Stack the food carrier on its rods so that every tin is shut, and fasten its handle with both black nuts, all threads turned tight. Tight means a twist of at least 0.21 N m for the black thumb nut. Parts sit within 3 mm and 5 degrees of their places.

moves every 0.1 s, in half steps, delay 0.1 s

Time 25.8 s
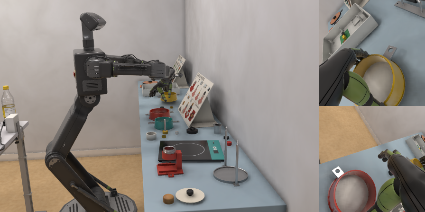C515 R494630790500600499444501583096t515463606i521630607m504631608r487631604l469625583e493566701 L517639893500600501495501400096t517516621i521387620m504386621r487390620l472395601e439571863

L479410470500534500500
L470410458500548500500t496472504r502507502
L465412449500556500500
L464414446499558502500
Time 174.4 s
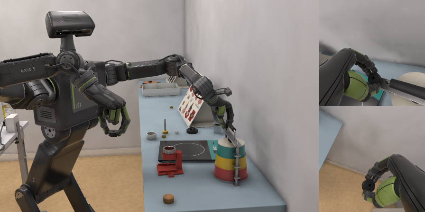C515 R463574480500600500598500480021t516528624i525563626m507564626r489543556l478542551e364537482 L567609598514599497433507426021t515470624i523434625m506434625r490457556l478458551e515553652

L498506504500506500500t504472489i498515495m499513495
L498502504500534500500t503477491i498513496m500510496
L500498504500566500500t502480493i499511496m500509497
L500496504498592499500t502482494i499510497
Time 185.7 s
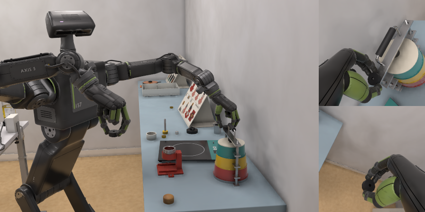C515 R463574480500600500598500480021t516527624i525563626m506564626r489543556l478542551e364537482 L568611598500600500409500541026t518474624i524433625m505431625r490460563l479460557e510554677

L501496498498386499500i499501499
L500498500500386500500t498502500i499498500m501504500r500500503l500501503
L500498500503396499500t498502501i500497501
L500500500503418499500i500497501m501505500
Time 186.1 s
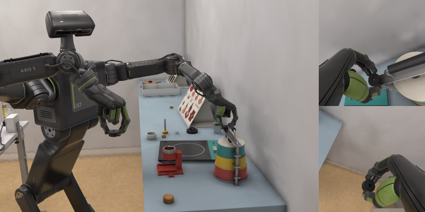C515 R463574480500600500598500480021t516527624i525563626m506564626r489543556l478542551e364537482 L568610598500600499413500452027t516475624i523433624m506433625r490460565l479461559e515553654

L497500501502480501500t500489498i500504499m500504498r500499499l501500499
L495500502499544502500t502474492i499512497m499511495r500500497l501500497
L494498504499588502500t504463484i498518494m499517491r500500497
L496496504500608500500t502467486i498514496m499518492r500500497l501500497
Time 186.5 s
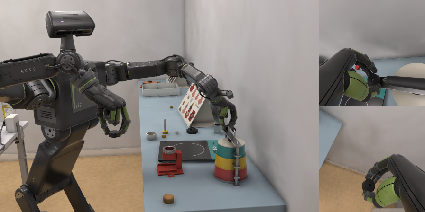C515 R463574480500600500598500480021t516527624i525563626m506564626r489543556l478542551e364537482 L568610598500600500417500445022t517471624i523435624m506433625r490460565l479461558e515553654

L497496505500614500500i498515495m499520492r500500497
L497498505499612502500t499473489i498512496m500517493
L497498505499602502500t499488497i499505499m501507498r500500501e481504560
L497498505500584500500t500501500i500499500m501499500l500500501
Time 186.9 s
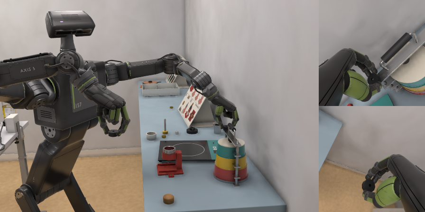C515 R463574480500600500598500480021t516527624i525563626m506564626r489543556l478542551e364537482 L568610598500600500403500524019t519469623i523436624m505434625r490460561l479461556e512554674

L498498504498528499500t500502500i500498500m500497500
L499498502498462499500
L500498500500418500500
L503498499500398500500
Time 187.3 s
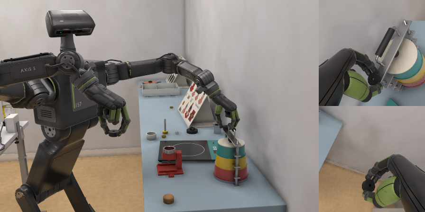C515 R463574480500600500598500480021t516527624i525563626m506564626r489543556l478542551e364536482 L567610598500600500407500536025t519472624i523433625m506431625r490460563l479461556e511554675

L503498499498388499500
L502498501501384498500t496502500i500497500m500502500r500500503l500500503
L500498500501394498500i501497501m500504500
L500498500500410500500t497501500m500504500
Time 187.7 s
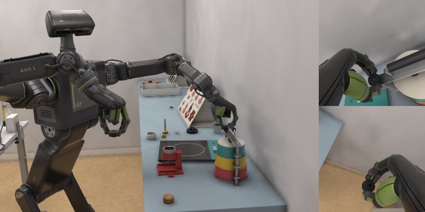C515 R463574480500600500598500480021t516527624i525563626m506564626r489543556l478542551e364536482 L568610598500600500407500464027t518474624i523433624m506431625r490460564l479461557e515553661

Rt500517495m500491496 L497498501502464501500t499499500m500501500
L496498503502534501500t501484496i499507498m500507497r500499499l500499499
L496498504500582500500t503470490i498514496m499514494r500500497l501500497
Rt502518495i497489497 L496498504499604502500t504465485i498517495m499518492l501500497
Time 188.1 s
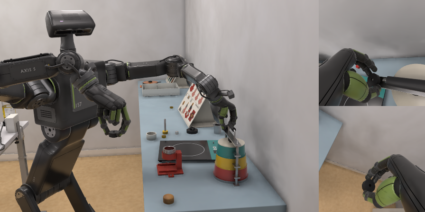C515 R463574480500600500598500480021t515527624i524563626m506564626r489543556l478542551e364536482 L568610598500600500418500442025t516472624i524432625m506433625r490460566l479461559e515554654

L497498505499614502500t502467485i498513496r500500497l501500497
Rt502520494i498489496m500490496 L498498504500616500500t500469486i498514496m500519492e477504587
L498498504500606500500t499485495i499507498m500509497
L500498504500590500500t499501500i500499500m500499500r500500501l500500501e485506544
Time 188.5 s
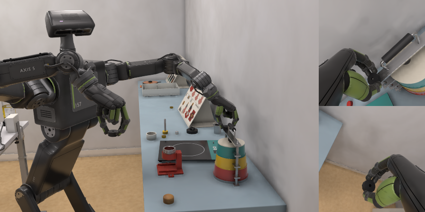C515 R463574480500600500598500480021t515527624i524563626m506564626r489543556l478542551e364537482 L567611598500600501404500529019t519469623i523435624m505434625r490460562l479461555e511554676

L501498503498542499500t499502500i500498500m500498500r500500502
Rt503521494 L501498503498474499500
L500498500498424499500
Rt503521493 L501496498498396499500
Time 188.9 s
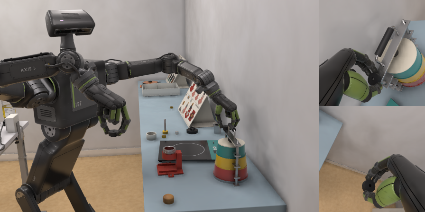C515 R463574480500600500598500480021t515527624i524563626m506564626r489543556l478542551e364536482 L568611598500600500411500546025t519472624i524433624m505432625r490460563l479461556e510554678

L503496499498384499500
L503498499500384500500t498501500i500497501m501500500r500500502l500500502
L501498498501392498500t497502501m501504500r500500503l500500503
L500498500503408499500
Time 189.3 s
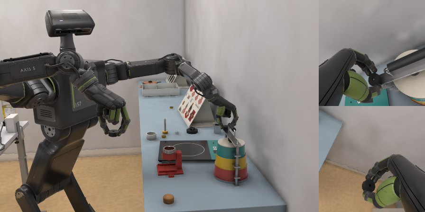C515 R463574480500600500598500480021t515527624i524563626m506564626r489543556l478542551e364536482 L568610598500600499406500466027t517474624i524432625m506431625r491460564l479461557e515553661

L497498501502460501500m500505500
L495500502501526503500t501485496i499508498m500506497r500500499l500500499
L496498504499578502500t503471490i498515496m499513494r500500497l500500497
L496498504500604500500t504465485i498518495m499517492l501500497
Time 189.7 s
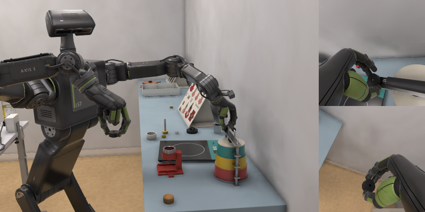C515 R463574480500600500598500480021t515527624i524563626m506564626r489543556l478542551e364536482 L568610598500600500419500441025t515473624i523432625m506434625r491460566l479461559e515554653

L496498504500610500500t502468486i499513496r500500497
L497498505499610502500i498514496m500518493r500500497l501499498
L498498504499604502500t499483495i499508498m500510497r500500499l500500499
L498498504500592500500t499499500i499501500m500501500r500500501l500500501
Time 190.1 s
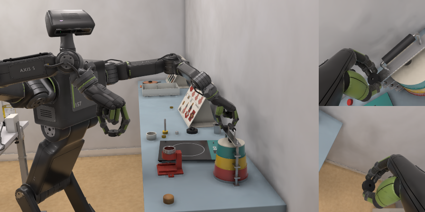C515 R463574480500600500598500480021t515527624i524563626m506564626r489543556l478542551e364536482 L567611598500600501403499526020t518469623i523435625m506434625r491460562l479460555e511555676

L500498504498554499500t500502500i500498500m500498500r500500502
L499498502498488499500t500502500l500500501
L500498500500430500500
L501498498498400499500
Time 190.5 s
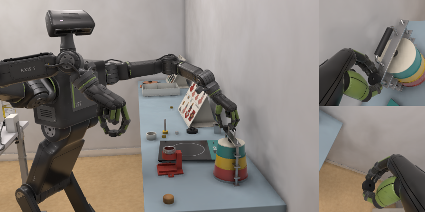C515 R463574480500600500598500480021t515527624i524563626m506564626r489543556l478542551e364536482 L567611598500600500413500549025t519472624i523433625m506432625r491460563l479461557e510555678

L503496499498386499500
L503496499500382500500
L500498500501388498500t497501500i500498500m500505500r499500503l500500503
L500498500501404498500i500498501
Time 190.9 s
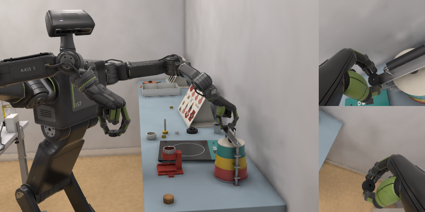C515 R463574480500600500598500480021t515527624i524563626m506564626r489543556l478542551e364536482 L568610598500600499408500461026t518474624i523433625m506432625r491460564l479461557e515555657

L497498501502444501500m500502500
L495498502502514501500t500486497i500506499m500505498r500500499l500500499
L496498503500570500500t502472491i499513496m500512494r500500497l500500497
L496498504499600502500t504464485i498517494m499518492l501500497
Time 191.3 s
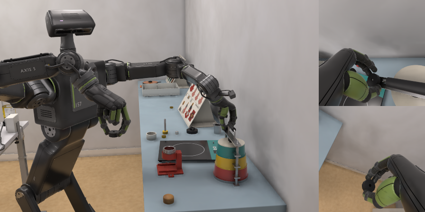C515 R463574480500600500598500480021t515527624i524563626m506564626r489543556l478542551e364536482 L568610598500600500421500439025t516472624i523432625m506433626r490460566l479461559e516555653

L497498505499610502500t502468486i498513496m499517492r500500497l501499497
L497498505500614500500t500469487i498513496m499518493r500500497
L497498505500610500500t499481494i499508498m501511496r500500499l500500499
L499498506500594500500t499497499i500502499m501502499r500500501l500501501
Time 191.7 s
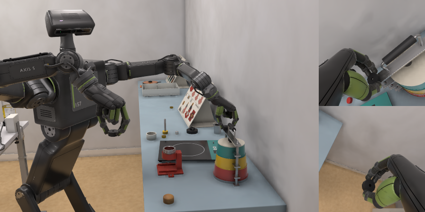C515 R463574480500600500598500480021t515527624i524563626m506564626r489543556l478542551e364536482 L567611598500600500403500524019t519468624i524435624m505433625r490460562l479460555e511556676

L500498504498560499500t499502500i500499500m501498500r500500502
L501498503498494499500t499503500i500498500m500497500
L502498501500436500500m500498500
L503498499500404500500
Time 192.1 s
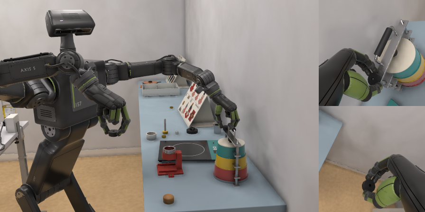C515 R463574480500600500598500480021t515527624i524563626m506564626r489543556l478542551e364536482 L567611598500600500413500549024t519472624i524433625m506431625r490460563l479461556e510557678

L501498498498388499500
L501498498499382497500
L501498498501388498500t497501500i500503501m501505500r500500503l500500503
L500498500502402501500
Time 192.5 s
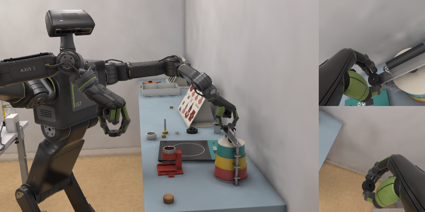C515 R463574480500600500598500480021t515527624i524563626m506564626r489543556l478542551e364536482 L568611598500600499404500472027t518474624i524433625m506430625r490460563l479461556e514556663

L499498502502438501500i500503500m500505500
L496498503502506501500t500490498i499504499m499504498r500499500
L495498502500564500500t502476493i498510497m499511495r500500497l501500498
Rt503522493i498488496m500489495 L494498504500598500500t503467488i498514495m499515493
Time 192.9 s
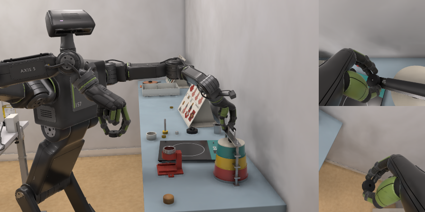C515 R463574480500600500598500480021t515527624i524563626m506564626r489543556l478542551e364536482 L569611598500600500422500438024t515473624i524436625m506433626r490460566l478461559e516556652

L496498504499612502500t501472489r500500497l501499497
L497498505501614503500t500474490i498514495m500515494r500500497l501500497
L497498505500610500500t499483494i498509497m500510496r500500499l500500499
L497498505500598500500t499496499i499502499m500502499r500500501l500500501
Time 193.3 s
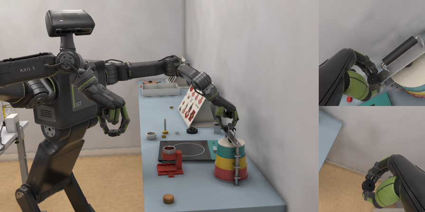C515 R463574480500600500598500480021t516527624i524563626m507564625r489543556l478542551e364536482 L567611598500600501402499521019t518470624i524437625m505434625r490460562l479460556e511557675

L499498506498576499500t500501500i500498500m500498500r500500502l500500502
Rt502523492i497487496 L500498504498542499500t500503500i500497500m500496500
Rt502524492 Lm500497500
Rm499489495 Lt499502500i500499500
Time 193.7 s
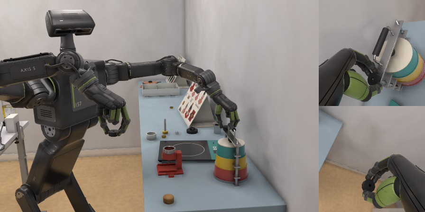C515 R463574480500600500598500480021t516527624i524563626m507564625r489543556l478542551e364536482 L567611598501600500421500561024t519472624i524434625m505431625r490460564l479461557e510558680

Rt502525492 Lm500501500
Rm500488495 L499498502500490500500
L499498502500460500500
Rm500489495 L498496499500428500500
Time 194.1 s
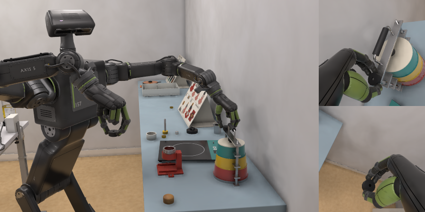C515 R463574480500600500598500480021t516527624i524563626m506564625r489543556l478542551e364536482 L568611598500600500420500560027t518474624i524433625m505431625r490460564l479461557e510558680

L499496497498404499500
L501496498498390499500
L503498499501382498500i500499500
L500498500503386499500t497497500i500504500m501504500r500500502l500500502
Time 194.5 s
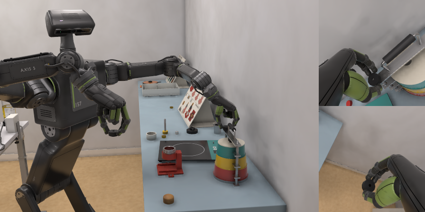C515 R463574480500600500598500480021t516527624i524563626m506564625r489543556l478542551e364536482 L568610598500600499400500497027t518474624i524433625m505431625r490460564l479461557e513557669

Rt502526491i498486495m499488495 L497498501503400499500t497501500
L497500501500434500500m501504500
L496500503500500500500t501492498i499502499m500504498
L496498504502560501500t502478494i498508497m500510496r500499498l500500498
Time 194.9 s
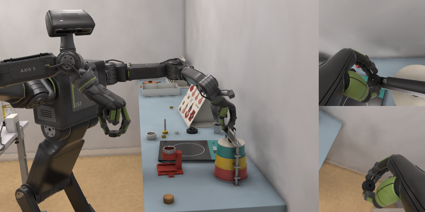C515 R463574480500600500598500480021t515527624i524563626m506564625r489543556l478542551e364536482 L569610598501600500426500433026t515475624i524436625m506432626r490460566l479461559e516558651

L494498504501596503500t503468488i498514495m499515493r500500497
L496498504501610503500t501469488i498515495m499515494r500500497l501500497
L496498504500614500500t500471489m499516494r500500497
L497498505500612500500t499480493i498511497m500511496
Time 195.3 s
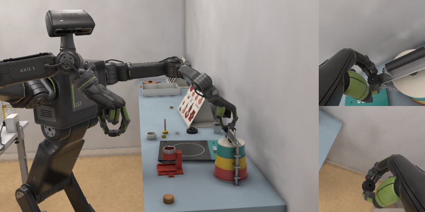C515 R463574480500600500598500480021t515527624i524563626m506564625r489543556l478542551e364536482 L568611598500600501400500498019t518470624i524436625m505434625r490460563l479461557e513557671

L497500505499600502500t499494498i500503499m501503499r500500501l500500501
L499500506500572500500t500502500i500498500m501499500
L500498504498508499500t500503500i500497500m500497500
L501498503498446499500m500498500l500500501
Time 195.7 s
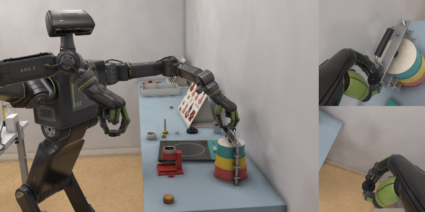C515 R463574480500600500598500480021t515527624i524563626m506564625r489543556l478542551e364536482 L567611598500600501416500555022t519471624i524435625m506433625r490460563l479461557e510559679

L500498500500410500500
L501498498498394499500
L503498499499386497500m500501500
L500498500500386500500t497500500i500504500m501504500r500500503l500500502
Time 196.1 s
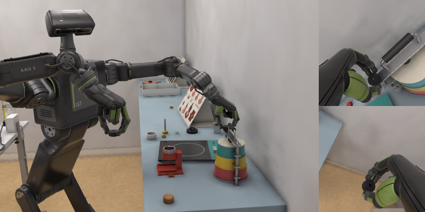C515 R463574480500600500598500480021t515527624i524563626m506564625r489543556l478542551e364536482 L568611598500600500400500500026t518473624i524433625m506431625r490460563l479461558e513558670

L500498500500398500500t497501500
L497500501502422501500m500504500
L496498503502486501500t500487497i499504499m500505498r500500499l500500499
L495498502502550501500t502473491i498510496m499512494r500500497l500500497
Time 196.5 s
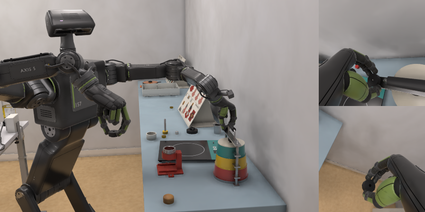C515 R463574480500600500598500480021t515527624i524563626m506564625r489543556l478542551e364536482 L568611598500600500427500432025t515475624i524436625m506432626r490460566l479461559e516559652

L496498504500592500500t504465486i498515494m499517492l501500497
L496498504499608502500t502469487r500500497
L496496504501614503500t501470488i498515495r500500497l501499498
L497498505500612500500t499477491i498512496m500513495l500500498
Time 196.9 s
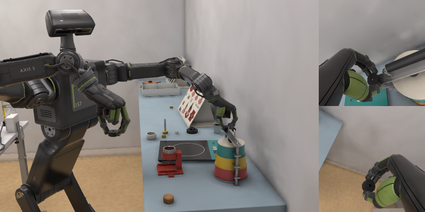C515 R463574480500600500598500480021t515527624i524563626m506564625r489543556l478542551e363536482 L568611598500600500401500484019t518470623i524437624m505434625r491460563l479461557e514558666

L497498505500602500500t499491498i499505499m500505499r500500501l500501500
L499498506500580500500t500501500i500499500m500499500l500501501
L500498504498522499500t500503500i500497500m500497500e495494511
L501498503498456499500
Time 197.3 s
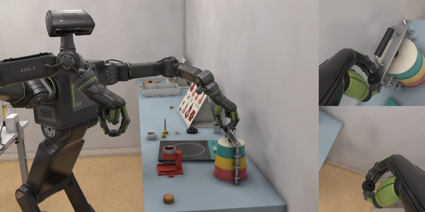C515 R463574480500600500598500480021t515527624i524563626m506564625r489543556l478542551e364536482 L567611598500600501416500554022t519471624i524436625m505433625r491460562l479461556e510559679

L500498500498414499500
L501496498498396499500m500501500
L503496499498388499500
L503498499500384500500t496499501i499498500m501503500r499500503l500500504
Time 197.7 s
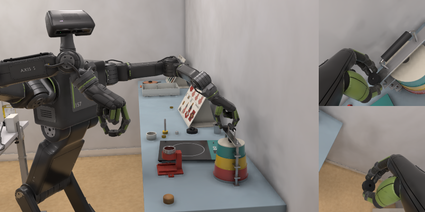C515 R463574480500600500598500480021t515527624i524563626m506564625r489543556l478542551e364536482 L568611598500600500400500505026t519473623i524433625m505431625r491460563l479461556e513558671

L501498498503394499500t497502501i499498501m501504501
L498498499503414499500m501504500
L497498501500472500500t501489497i499504499m500504498l500499500
L495500502499540502500t502475492i499512497m500511495r500499498l501500497
